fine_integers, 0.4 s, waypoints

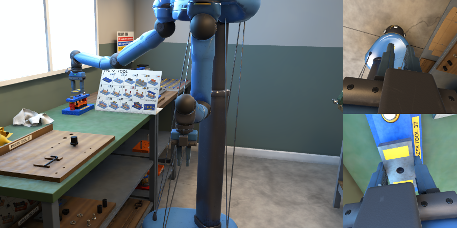R 491 -687 986, -1 0 -100, -80 60 0, 48. L 271 450 898, 0 0 -100, 87 -50 0, 21. Base. Camera 783 1491 1376, -39 -89 -24, -92 40 2
49114,-68717,98594,14035,-28037,3,4794,27119,45042,89752,-27202,-15673,-71,2136,0,0,0

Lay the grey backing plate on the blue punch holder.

49234,-68559,98325,14044,-28052,19,3790,27095,45148,89701,-27211,-15678,-62,2136,2,6,2
